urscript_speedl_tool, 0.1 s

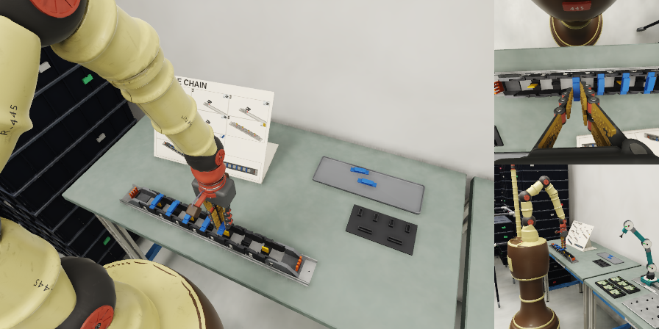R -121 735 443, 1 100 1, -89 1 45, 15. Base. Camera 824, -6 75 66, 100 8 0

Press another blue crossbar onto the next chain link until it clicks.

speedl(in_tool([0.002, 0.002, 0.039, 0.00, 0.01, 0.04]), a=5)
rq_move(241)
set_base([0.000, 0.000, 0.00])
